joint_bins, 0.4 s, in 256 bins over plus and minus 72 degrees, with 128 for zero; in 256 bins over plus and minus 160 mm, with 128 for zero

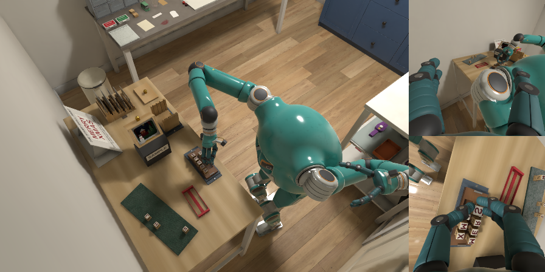R joints 108 73 -60 134 -79 69 -134, 386 -60 92, 14 43 -89, 72 58 39, 7, tips 0 -12 145, 12 7 144, -12 16 147. L joints -44 -4 133 129 4 92 -126, 0 302 311, 94 -32 -9, -32 -95 -2, 126, tips 0 75 145, 12 -74 147, -12 -74 147. Torso joints 404. Base. Camera 580 531 1245, -15 -53 -84, -94 33 -3

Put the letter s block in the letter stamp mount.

127 128 128 129 128 127 126 0 128 128 128 128 128 128 128 128 128 128 128 128 128 128 128 128 255 128 128 128 128 128 128 128 128 128 128 128 128 128
